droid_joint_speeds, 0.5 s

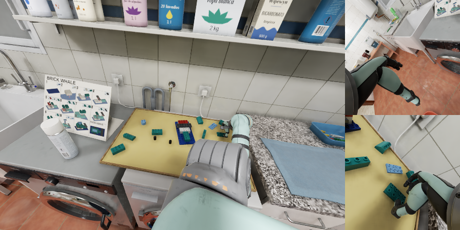R joints -19 22 88 94 60 -92 18, -28 -736 879, 0 0 -100, 30 -96 0, 26, tips 13 13 90, 13 66 92, 5 36 62. L joints 76 54 -53 106 90 -105 96, 541 148 1095, 0 0 -100, -100 0 0, 81, tips 13 10 103, 18 -89 104, 3 -90 105. Torso joints 290. Base. Head -66 36. Camera 68 -81 1431, 28 -74 -61, -91 -41 7

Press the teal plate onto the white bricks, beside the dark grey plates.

[0.02, -0.04, -0.03, -0.09, -0.07, 0.16, -0.10, 0.68, 0.000, 0.000, 0.000, 0.000, 0.000, 0.000, 0.000, 0.000, 0.000, 0.00, 0.00, 0.00, 0.00, 0.00, 0.00, 0.00, 0.00, 0.000, 0.000, 0.000, 0.000, 0.000, 0.000, 0.000, 0.000, 0.000, 0.000, 0.000, 0.000, 0.000, 0.00, 0.00]
